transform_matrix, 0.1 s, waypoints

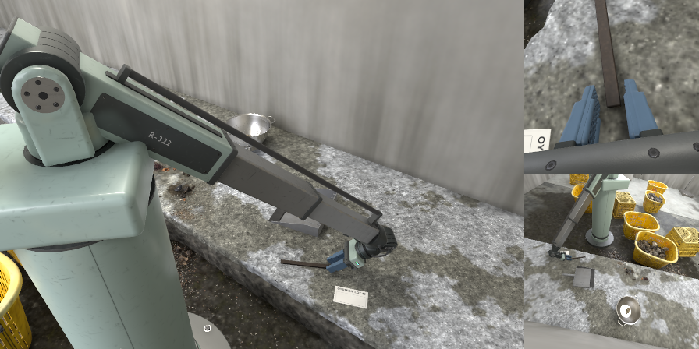R 277 -609 19, 19 72 -67, 96 -29 -4, 30. Camera -584 -273 1119, 79 -9 -61, -13 -99 -2
matrix: 0.220 0.957 0.190 0.277 0.632 -0.288 0.719 -0.609 0.743 -0.038 -0.668 0.019; gripper: 0.030

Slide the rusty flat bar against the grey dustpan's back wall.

matrix: 0.220 0.957 0.189 0.277 0.633 -0.288 0.719 -0.609 0.742 -0.038 -0.669 0.019; gripper: 0.000
